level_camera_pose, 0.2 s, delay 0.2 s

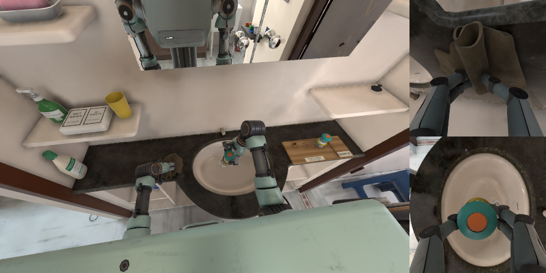R 126 662 338, -26 97 -3, -14 -1 99, 36, tips 0 -28 146, 12 24 146, -12 25 146. L -210 786 350, 16 85 51, -99 15 7, 9, tips 0 14 144, 12 -10 144, -12 -14 146. Base. Camera 1604, 0 82 58, 100 0 0
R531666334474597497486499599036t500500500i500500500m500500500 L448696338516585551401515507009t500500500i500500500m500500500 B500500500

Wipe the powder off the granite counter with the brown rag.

R532666335475597497486499599021t500525492i500482494m500480492 L434697336516585550401515506014t500502501i500495503
